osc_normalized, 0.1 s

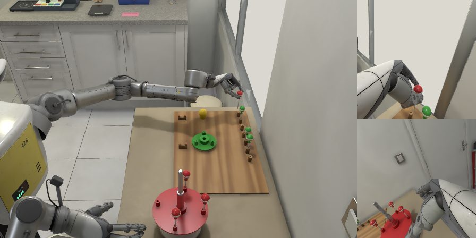R 510 -121 258, 43 73 -53, 85 -52 -2, 104, tips 9 -10 133, 25 112 135, 7 113 135, -11 113 131. L 774 676 153, 76 -12 -64, -34 -91 -24, 11, tips 15 -31 134, 17 -69 135, 7 -47 73, -11 -43 65. Base. Camera 752 -586 986, -16 76 -62, 98 20 0

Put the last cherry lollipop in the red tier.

[0.000, 0.000, 0.000, 0.000, 0.000, 0.000, -1.00, 0.000, 0.000, 0.000, 0.000, 0.000, 0.000, 0.000, 0.000, 0.000, 0.000, 0.000, 0.000, -0.072, -0.128, 0.028, 0.000, -0.002, -0.086, 1.00, 0.003, -0.007, -0.003, 0.003, 0.007, -0.003, 0.000, 0.000, -0.006, 0.000, 0.000, 0.000, 0.000, 0.000, 0.000]
